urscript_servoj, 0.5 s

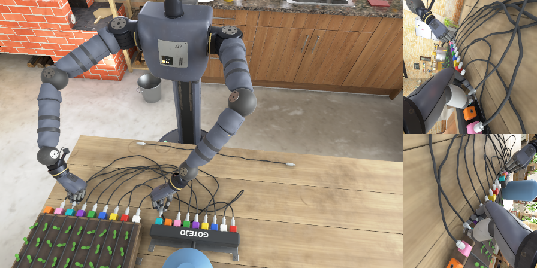R joints 74 44 -102 59 122 -36 -111, 670 -324 48, 54 -20 -82, -5 96 -26, 2, tips 15 35 125, 16 60 126, 6 44 67, -10 42 60, -22 40 54. L joints 89 15 -136 71 28 3 32, 651 38 47, 52 3 -86, -6 100 0, 2, tips 15 -35 124, 16 -60 125, 6 -44 67, -10 -42 60, -21 -40 54. Torso joints 751. Base. Camera 971 241 990, -61 -8 -79, -14 99 1
servoj([1.2848, 0.7711, -1.7733, 1.0337, 2.1219, -0.6361, -1.9430]) # right
rq_move(251) # right
set_thumb([0.015, 0.035, 0.125]) # right
set_index([0.016, 0.060, 0.126]) # right
set_middle([0.006, 0.044, 0.067]) # right
set_ring([-0.010, 0.042, 0.060]) # right
set_little([-0.022, 0.040, 0.054]) # right
servoj([1.5541, 0.2599, -2.3798, 1.2319, 0.4950, 0.0461, 0.5617]) # left
rq_move(250) # left
set_thumb([0.015, -0.035, 0.124]) # left
set_index([0.016, -0.060, 0.125]) # left
set_middle([0.006, -0.044, 0.067]) # left
set_ring([-0.010, -0.042, 0.060]) # left
set_little([-0.021, -0.040, 0.054]) # left
set_torso([0.751])
set_base([0.000, 0.000, 0.0000])

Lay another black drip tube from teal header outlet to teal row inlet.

servoj([1.2746, 0.7446, -1.7515, 0.9815, 2.1391, -0.6655, -1.9705]) # right
rq_move(255) # right
set_thumb([0.015, 0.041, 0.124]) # right
set_index([0.017, 0.054, 0.125]) # right
set_little([-0.021, 0.040, 0.055]) # right
servoj([1.5681, 0.2354, -2.4197, 1.2059, 0.5182, 0.0813, 0.5944]) # left
rq_move(255) # left
set_thumb([0.015, -0.040, 0.123]) # left
set_index([0.017, -0.056, 0.124]) # left
set_middle([0.006, -0.044, 0.068]) # left
set_little([-0.021, -0.041, 0.054]) # left
set_base([0.000, 0.000, -0.0003])
